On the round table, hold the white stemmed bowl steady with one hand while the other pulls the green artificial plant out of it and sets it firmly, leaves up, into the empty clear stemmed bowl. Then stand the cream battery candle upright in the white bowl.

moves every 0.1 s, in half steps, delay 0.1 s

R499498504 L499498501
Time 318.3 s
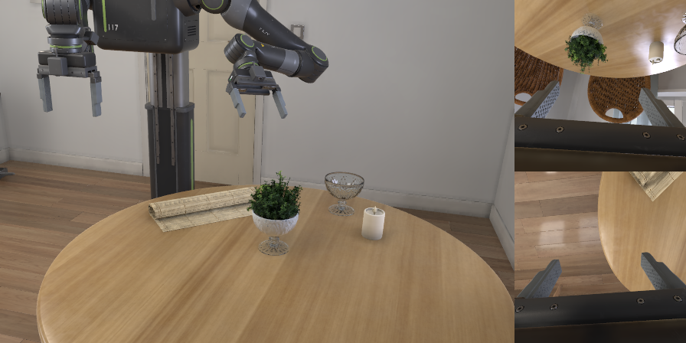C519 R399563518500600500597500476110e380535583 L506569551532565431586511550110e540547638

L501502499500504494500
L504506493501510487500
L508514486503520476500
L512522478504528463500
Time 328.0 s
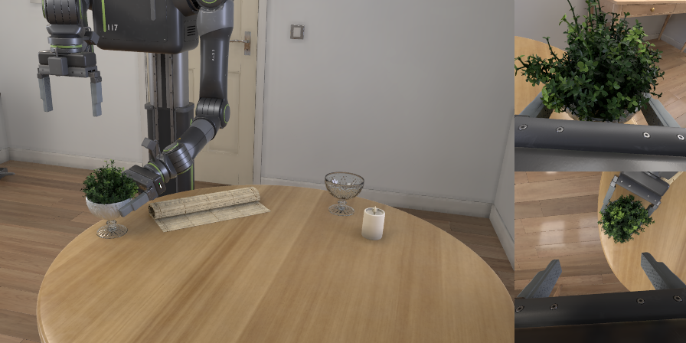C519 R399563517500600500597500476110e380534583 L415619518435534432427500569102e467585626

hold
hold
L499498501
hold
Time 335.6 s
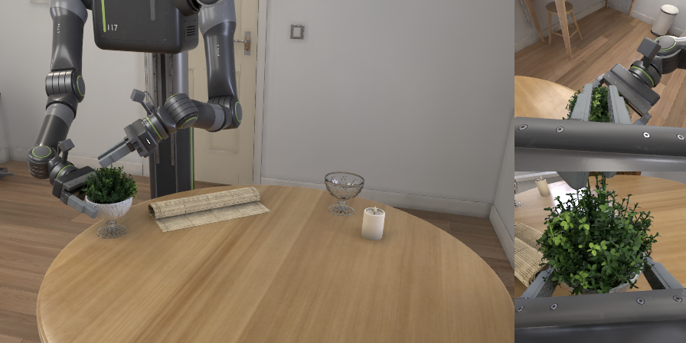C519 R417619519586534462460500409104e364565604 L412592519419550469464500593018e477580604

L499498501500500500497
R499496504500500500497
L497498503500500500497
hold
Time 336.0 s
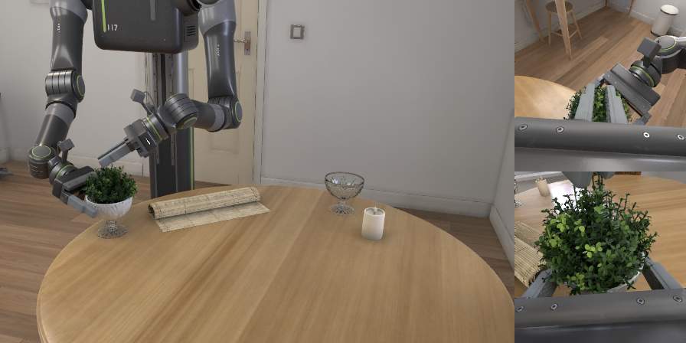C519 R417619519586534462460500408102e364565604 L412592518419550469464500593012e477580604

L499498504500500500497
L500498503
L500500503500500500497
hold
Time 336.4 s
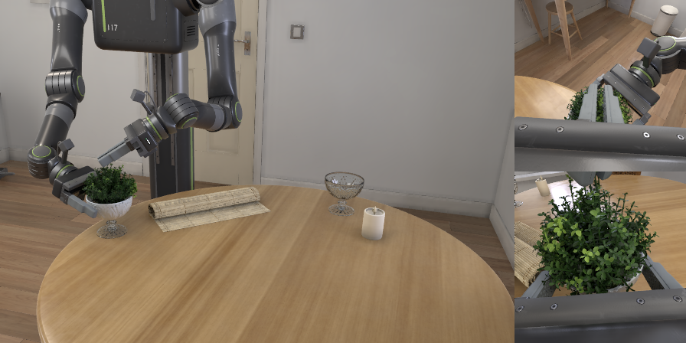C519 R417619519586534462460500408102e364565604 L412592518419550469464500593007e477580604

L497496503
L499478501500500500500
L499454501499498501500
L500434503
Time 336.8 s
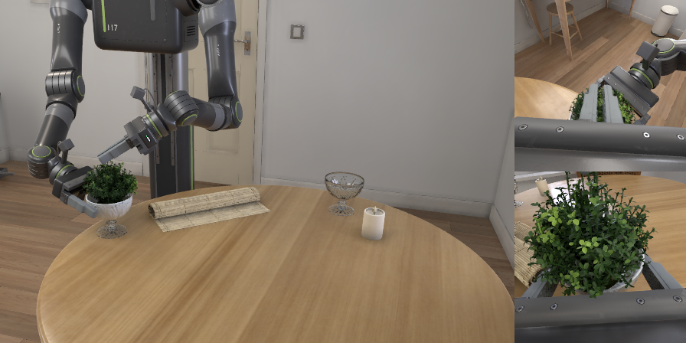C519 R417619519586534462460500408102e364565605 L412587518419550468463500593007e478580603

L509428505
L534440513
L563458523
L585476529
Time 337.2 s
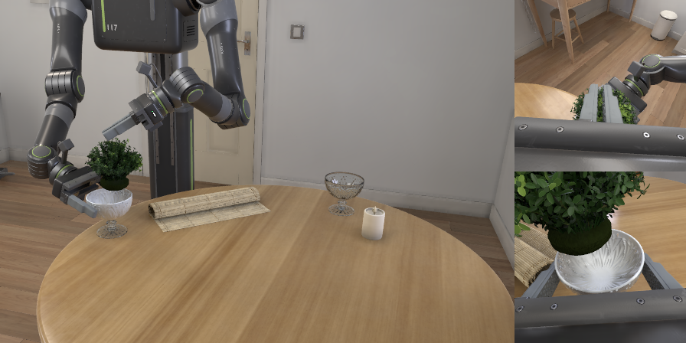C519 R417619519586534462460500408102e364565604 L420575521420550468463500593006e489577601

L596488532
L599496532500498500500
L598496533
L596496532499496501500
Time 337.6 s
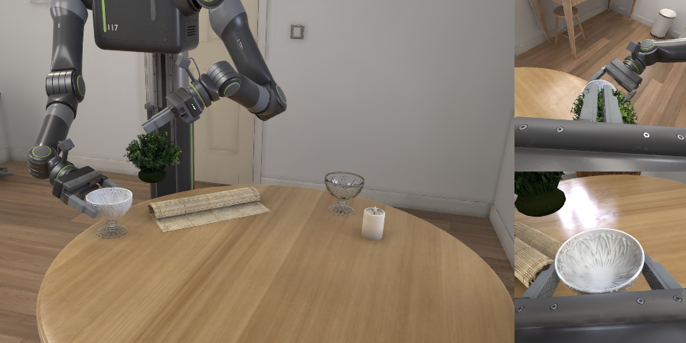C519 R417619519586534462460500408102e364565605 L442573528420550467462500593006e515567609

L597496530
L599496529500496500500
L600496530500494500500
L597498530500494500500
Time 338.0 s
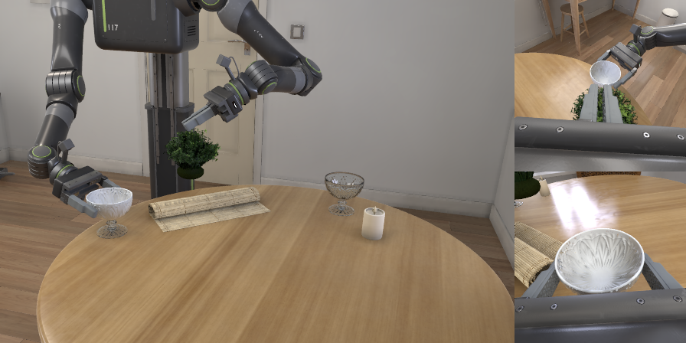C519 R417619519586534462460500408102e364565604 L465573534421549464459500591006e539548620

L597498530500494500500
L599496529500492500500
L599496529500492500500
L596496529500492500500
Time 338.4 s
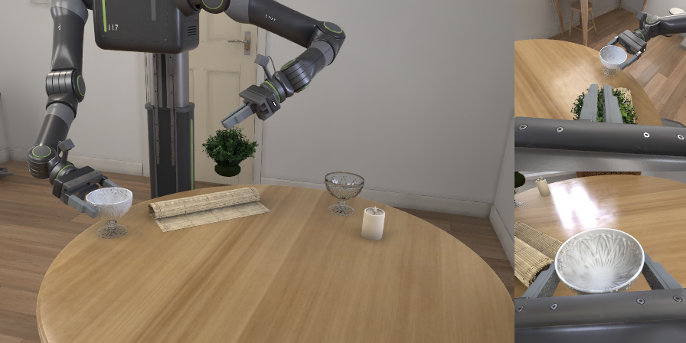C519 R417619519586534462460500408102e363565604 L487573540423550460454500589006e552522628

L596496529499490501500
L596496529499490501500
L597496530499490501500
L599496529499488501500
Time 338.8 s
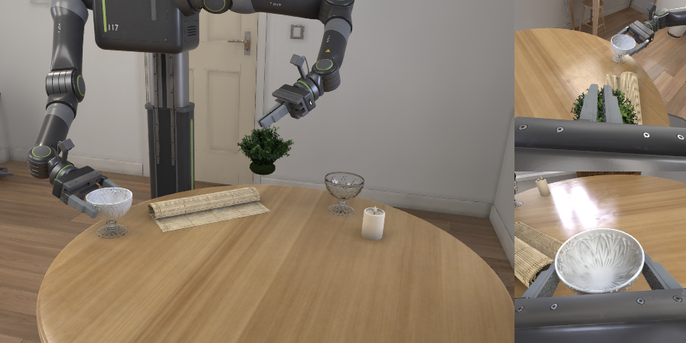C519 R417619519586534462460500408102e363565604 L509573546426550454447500585006e556501629

L599496529500488500500
L599496532500488500500
L599496532500486500500
L599496532499484499500
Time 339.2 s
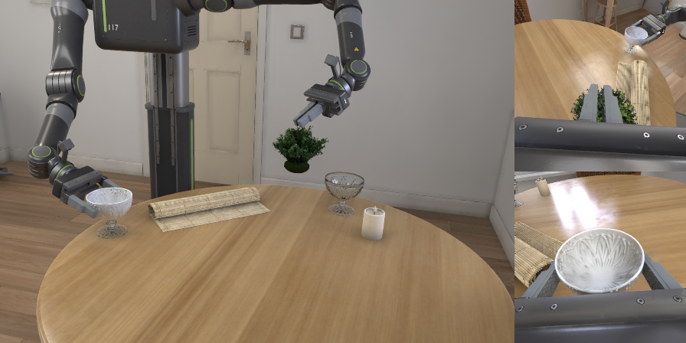C519 R417619519586534462460500408102e363565604 L532573552431550447439500579006e556492629

L599498532499484499500
L589500531499486501500
L578502528500486500500
L559502522500488500500
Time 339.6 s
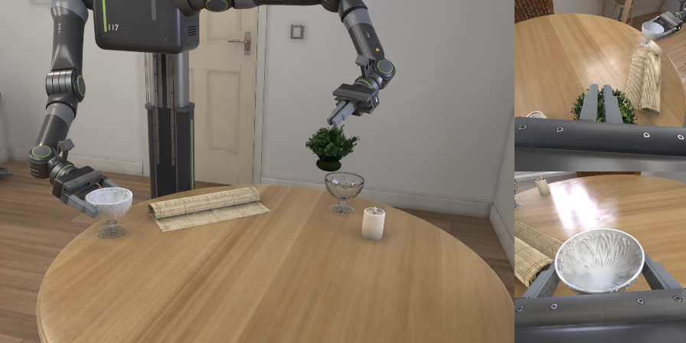C519 R417619519586534462460500408102e363565604 L553574558438550439430500572006e556495634

L537500516500492500500
L516498509
hold
L497496503501500499500
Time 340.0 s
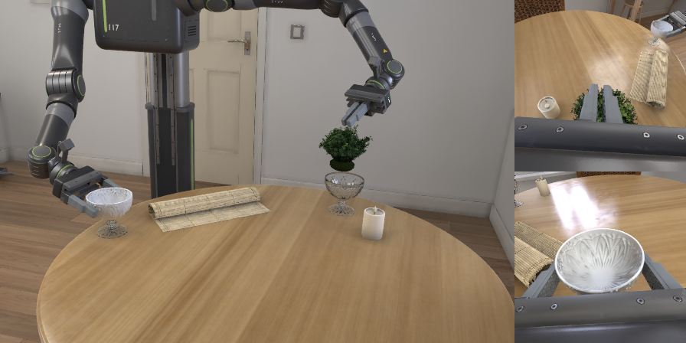C519 R417619519586534462460500408102e363565604 L558575560440550437428500569006e556498636

hold
hold
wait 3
L496494504
hold
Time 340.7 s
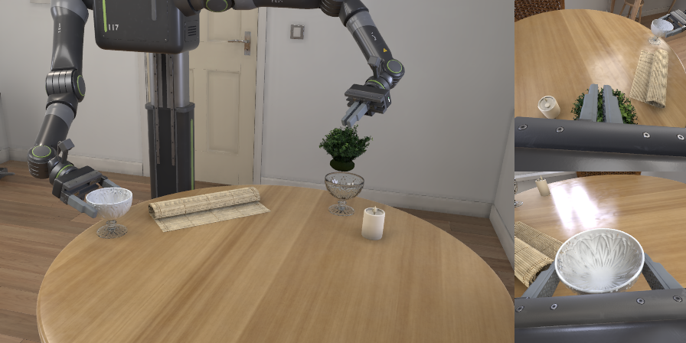C519 R417619519586534462460500408102e363565604 L558574559440550438428500569006e556497636

hold
hold
L501514499497500500500
L507534495
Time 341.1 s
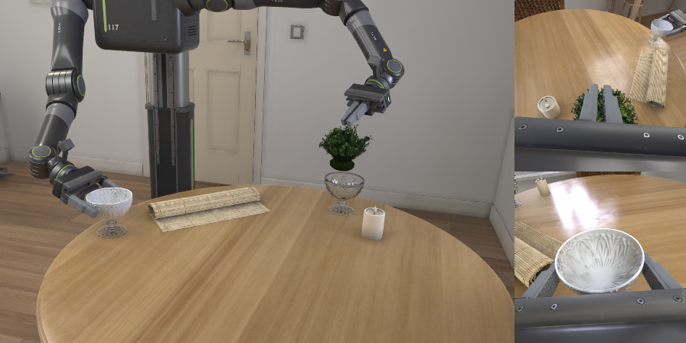C519 R417619519586534462460500408102e363565604 L558575559440550438428500569006e556500637

L506550497
L501558499
L500548500
L497534503
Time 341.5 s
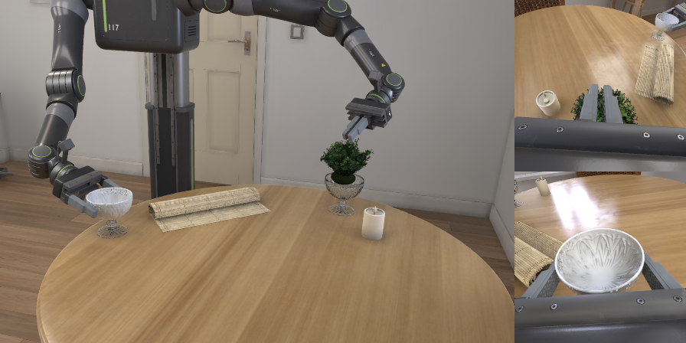C519 R417619519586534462460500408102e363565604 L560587558440549437428500569006e554518639

L496524504
L499518504501500499500
L499510504
hold
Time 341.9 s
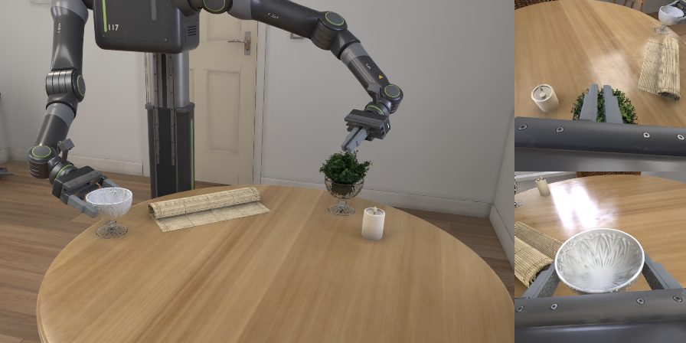C519 R417619519586534462460500408102e363565604 L559591558440550437428501569006e552523638

hold
R500498503500500500508 L499506507503500500536
hold
hold
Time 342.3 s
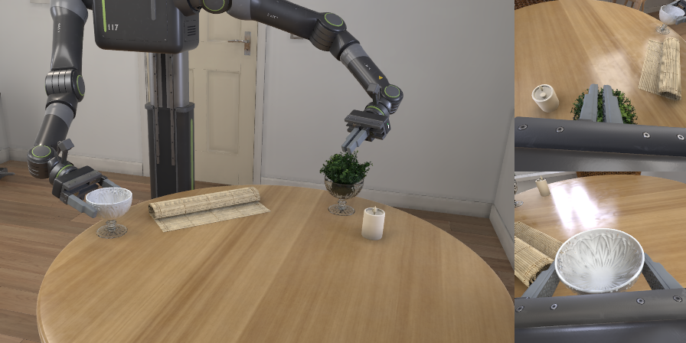C519 R417619519586534462460500408102e363565604 L560592558440550437428501569006e552523638

hold
hold
L497494503500500500500
R497496503
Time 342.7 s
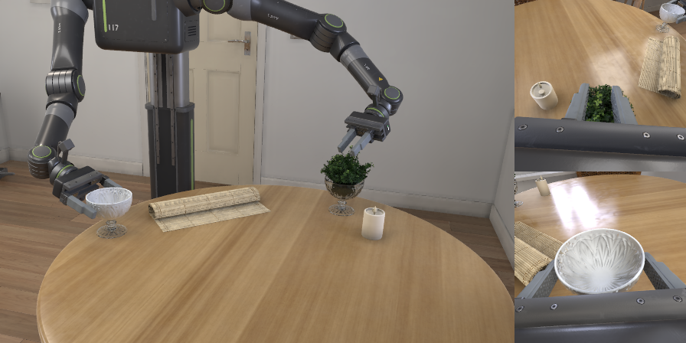C519 R417619519586534462460500408110e363565604 L560593558440550438428500569042e552523638

hold
R496496504 L502494504
R485492510 L512484517
R470486518499500499500 L521472527499502501540
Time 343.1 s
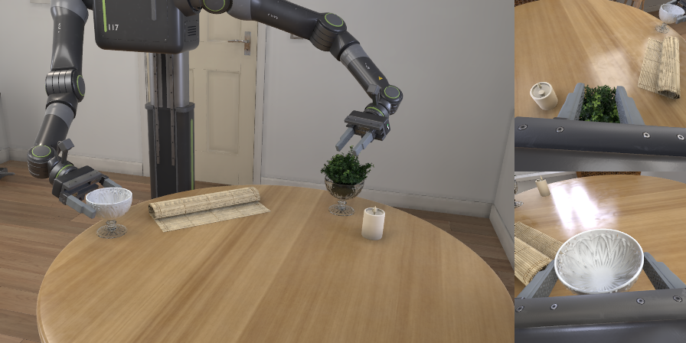C519 R417618519586534462460500408110e363566606 L560592559440550437428500569042e552521638

R454478526 L518454528499506501540
R442474531 L502442515501512501540
R435472529 L463452484507518501540
R435470527 L425472458511522502540
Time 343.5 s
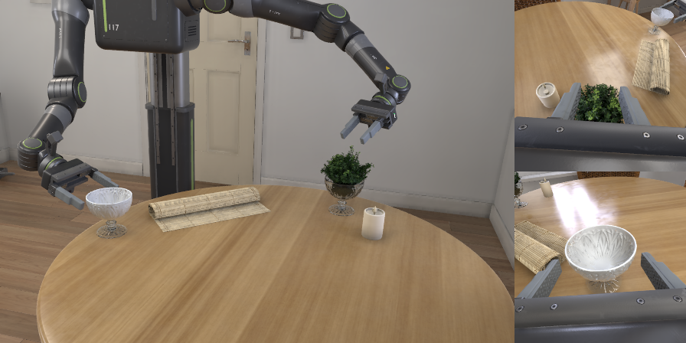C519 R406614525586534462460500409110e359573616 L562582562436550442432498574066e555512637

R443466523 L405484450511522502536
R454464523 L399492459510522501500
R465470520 L397502473510520501500
R478478515500500500500 L396512480511516500500
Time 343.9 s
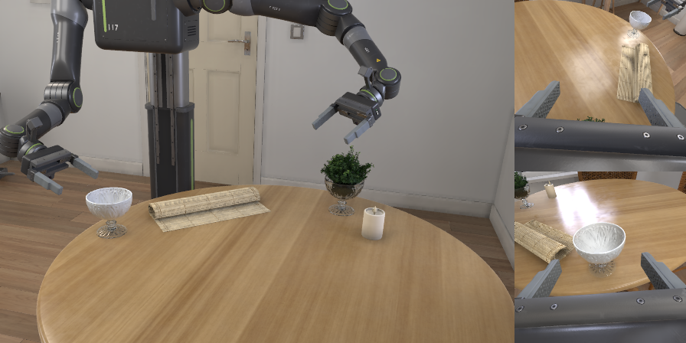C519 R394607529586534462459500409110e354577623 L541580552426554459446491584110e555512631

L395522487508512500500
R497496503 L395530490506508500500
R499498501 L398534493503504500500
L398538493
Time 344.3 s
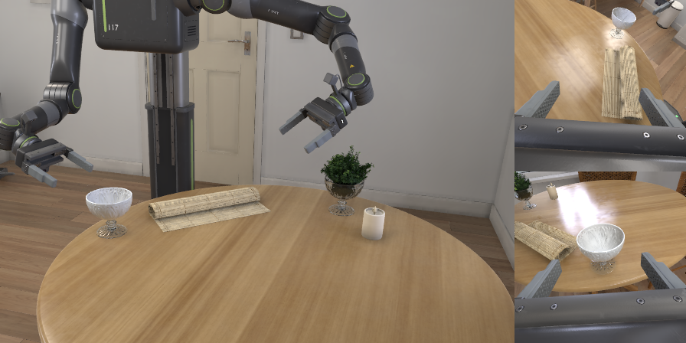C519 R392605530586534462459500409110e353577624 L518586548424556468453485587110e552523631

L399540491499498504500
L401540490497494506500
L402538488495490506500
L402534485492488506500
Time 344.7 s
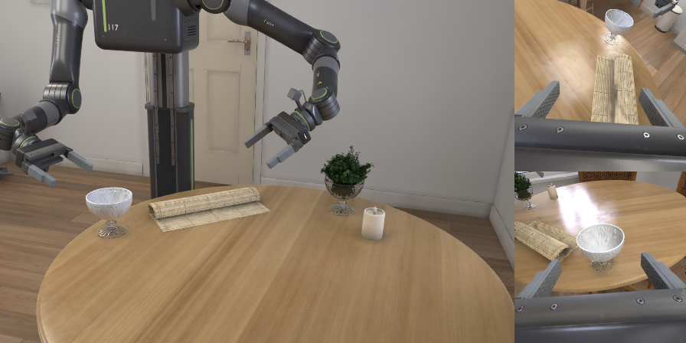C519 R392605530586534462459500409110e353577624 L496596545423553465451485586110e543543633

L399532483490488507500
L399530480492486509500
L397526478490484510500
L397522478489484509500
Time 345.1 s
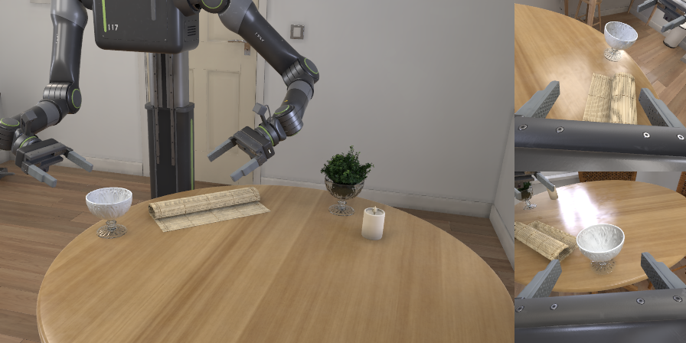C519 R392605530586534462459500409110e353577624 L473603540424545454443487581110e526563636

L397520478490484507500
L397516478490484507500
L396516480489484506500
L397516481489484503500
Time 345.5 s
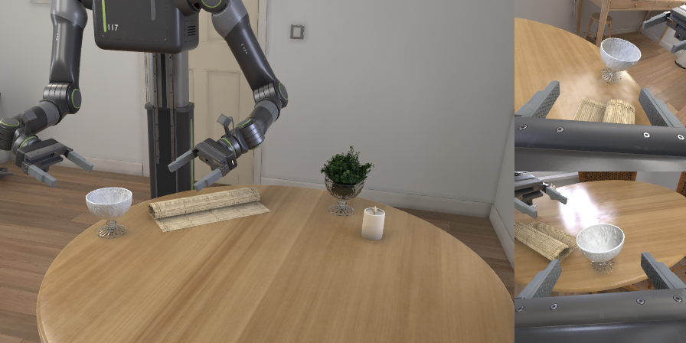C519 R392605530586534462460500409110e353577624 L450607535428536441434490574110e502578639

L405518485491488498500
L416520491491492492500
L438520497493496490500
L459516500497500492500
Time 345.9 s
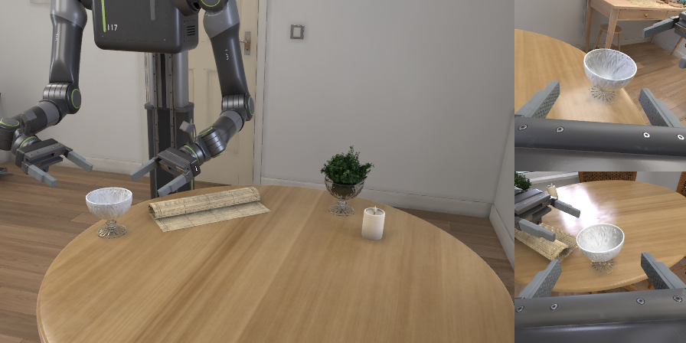C519 R392605530586534462460500409110e353577624 L430612532434533433428497569110e480584640

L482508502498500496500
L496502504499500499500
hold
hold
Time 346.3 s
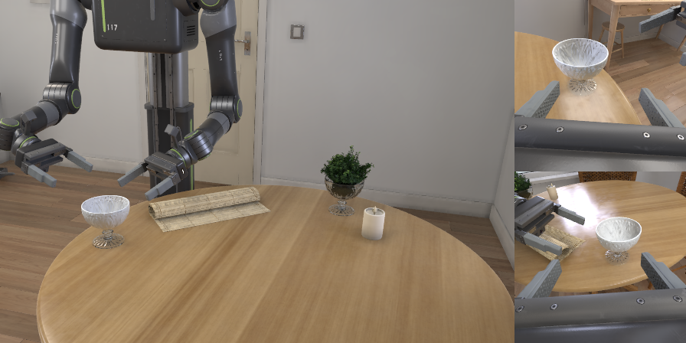C519 R392605530586534462460500409110e353577624 L427614532435534432428500569110e477585640

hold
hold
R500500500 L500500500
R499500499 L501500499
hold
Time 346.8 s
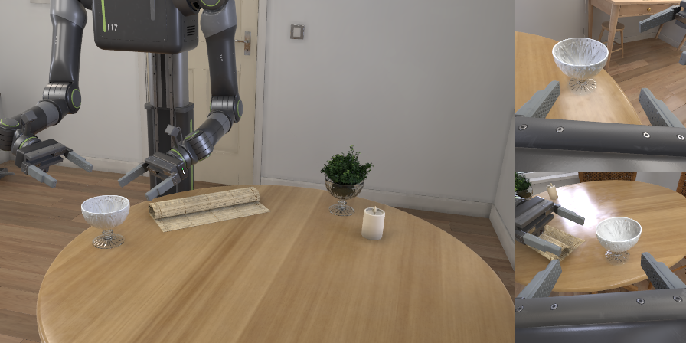C519 R392605530586534462460500409110e353577623 L427614531435534432428500569110e477585640

hold
hold
L504498481
L504498460
L502500442
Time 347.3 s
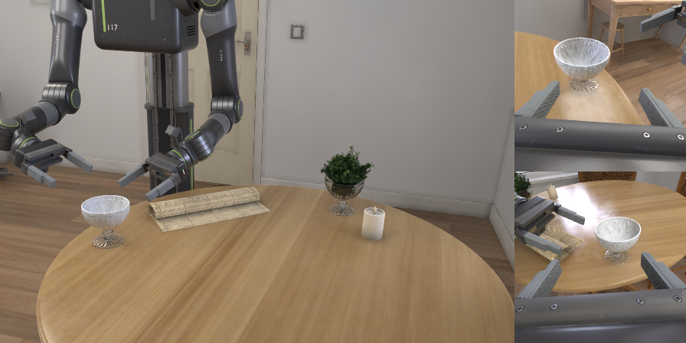C519 R392605530586534462460500409110e353577623 L427614528435534432428500569110e478585635

L497504435
L485508443
R500498503 L471512454
L466514466
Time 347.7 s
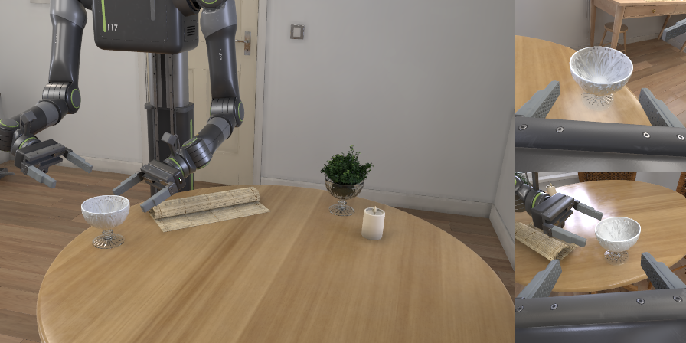C519 R392605530586534462459500409110e353577623 L425616515435534432428500569110e476584621

L468512473
L472510474
L475508474
L478506482
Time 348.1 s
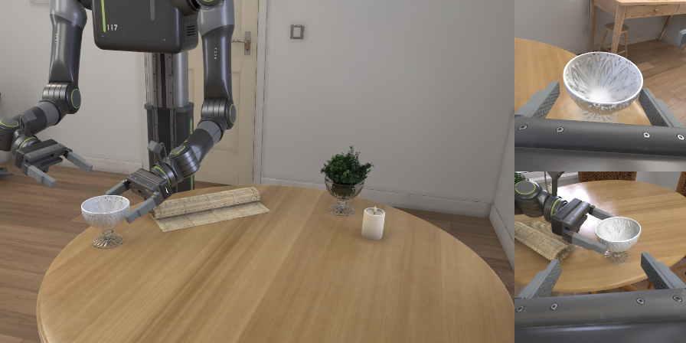C519 R392605530586534462459500409110e353577623 L419619508435534432428500569110e471583614

L483504489
L490500493
hold
hold
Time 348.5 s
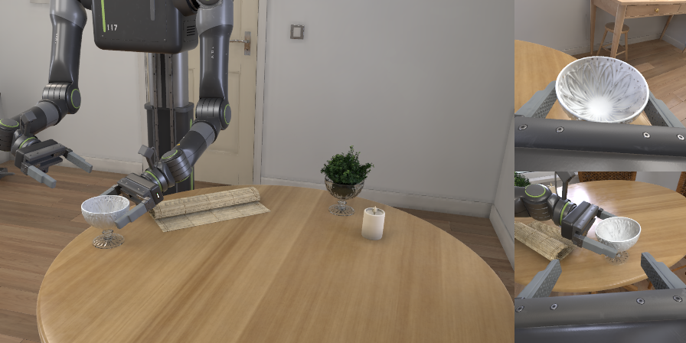C519 R392605530586534462460500409110e353577623 L415620505435534432428500569110e469583611

hold
L500498503500500500494
hold
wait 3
L500498503500500500494
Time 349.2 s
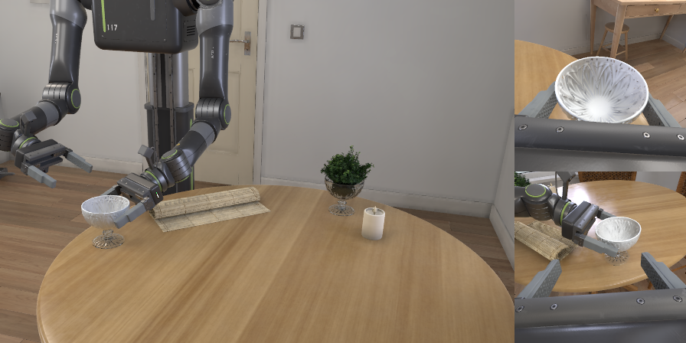C519 R392605530586534462460500409110e353577623 L415620505435534432428500569104e469583611

hold
hold
L507494501
L520484499500498500494
